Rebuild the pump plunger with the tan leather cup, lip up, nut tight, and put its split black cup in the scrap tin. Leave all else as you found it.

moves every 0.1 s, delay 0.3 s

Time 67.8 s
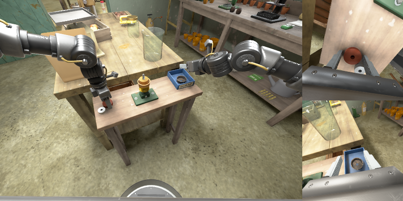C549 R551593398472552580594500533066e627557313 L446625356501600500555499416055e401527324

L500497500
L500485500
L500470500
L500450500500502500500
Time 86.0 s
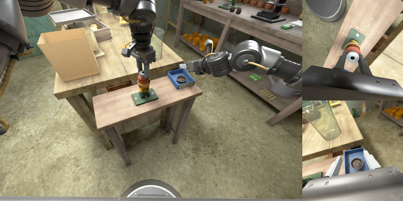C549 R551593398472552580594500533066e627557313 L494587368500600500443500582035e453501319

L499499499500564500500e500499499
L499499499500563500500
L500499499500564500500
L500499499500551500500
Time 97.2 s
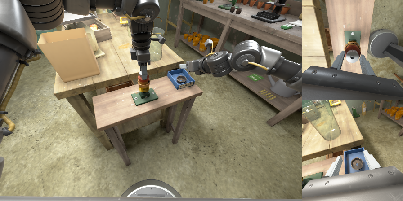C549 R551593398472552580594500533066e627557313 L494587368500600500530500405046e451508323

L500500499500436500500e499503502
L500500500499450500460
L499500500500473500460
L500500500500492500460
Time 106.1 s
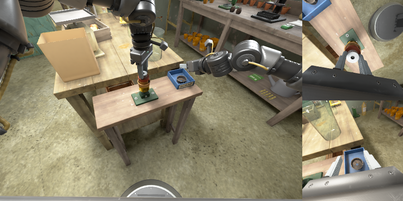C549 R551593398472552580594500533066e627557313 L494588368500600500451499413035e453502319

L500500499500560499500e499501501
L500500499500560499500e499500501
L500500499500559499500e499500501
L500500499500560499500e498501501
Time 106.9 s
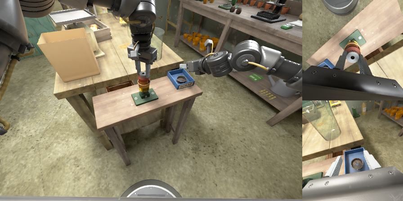C549 R551593398472552580594500533066e627557313 L494588368500600500416500555035e453502319

L501500500500563500490e500500500
L501500499500560499490e499499500
L500500499500555499490e500498499
L499500499500552500490
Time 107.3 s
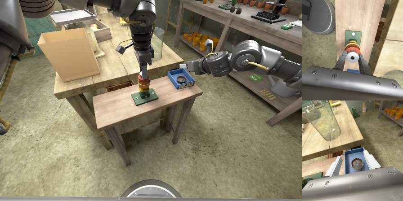C549 R551593398472552580594500533066e627557313 L494588368500600500483500599036e453502319

L499500500500550500490
L500500499500541500490
L500499500500523500490
L499499500500508500490
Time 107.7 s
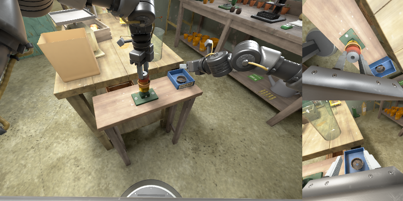C549 R551593398472552580594500533066e627557313 L494588368500600500555500584037e453501318

hold
hold
hold
hold
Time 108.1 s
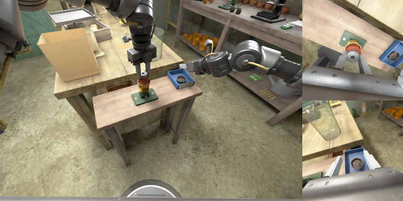C549 R551593398472552580594500533066e627557313 L494588368500600499581500559035e454499317

hold
L499499501500508500500
L499499501500513500500
L500499501500512500500
L500499500
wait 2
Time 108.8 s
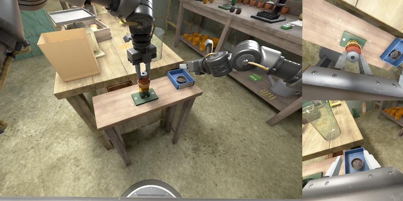C549 R551593398472552580594500533066e627557313 L494588368500600499585500553036e455499317

hold
hold
L500500499
hold
hold
L500500498500503500530
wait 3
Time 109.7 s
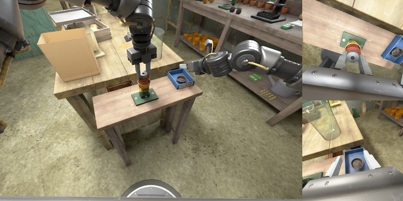C549 R551593398472552580594500533066e627557313 L494588368500600499587500550035e455499317

L500499500
hold
L500493500
L499481500
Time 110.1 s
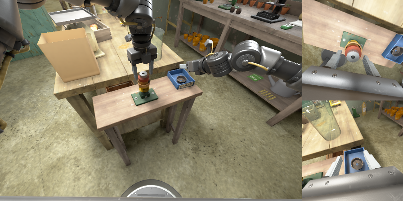C549 R551593398472552580594500533066e627557313 L494588368500600499588500548065e455499317

L493471492501495500500
L481468478500487500500
L469474465500479500500
L462484458500475500500
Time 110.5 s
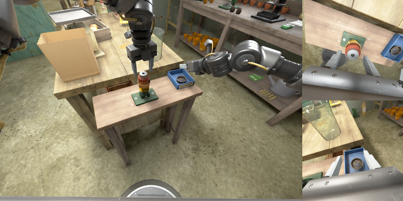C549 R551593398472552580594500533066e627557313 L494584368500600500588500548065e455497315

L464493461500476500500
L472497469499481500500
L483499481499488500500
L493500491
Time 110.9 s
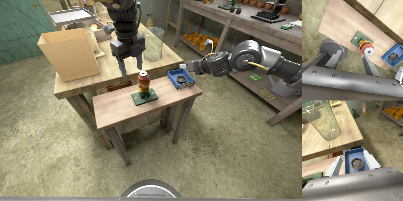C549 R551593398472552580594500533066e628557313 L482575354500600500571500571065e441487309

hold
hold
hold
hold
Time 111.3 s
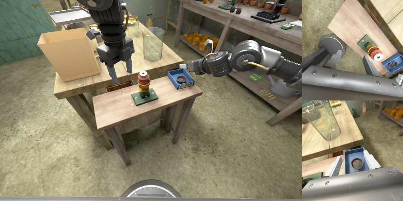C549 R551593398472552580594500533066e627557313 L476574347500600500560500580065e429485306

hold
hold
L499501501
hold
L500500500500499500500
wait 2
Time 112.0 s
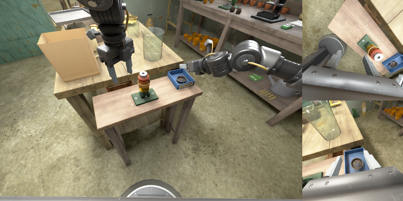C549 R551593398472552580594500533066e627557313 L476575347500600500560500580065e429485306

L500500500
hold
hold
hold
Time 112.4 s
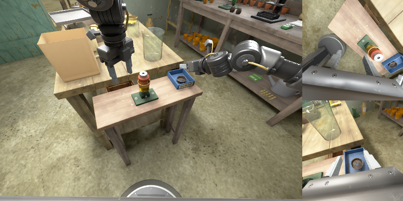C549 R551593398472552580594500533066e627557313 L476575347500600500559500581065e429485306

hold
hold
hold
hold
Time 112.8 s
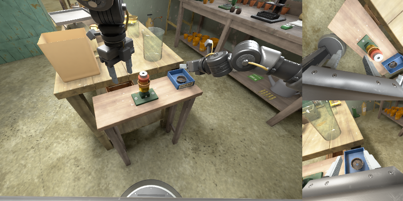C549 R551593398472552580594500533066e627557313 L476575348500600500559500581065e429485306

hold
hold
hold
hold
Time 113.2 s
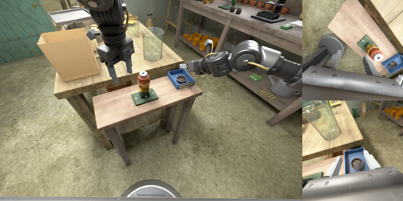C549 R551593398472552580594500533066e627557313 L476575348500600500559500581065e429485306

done
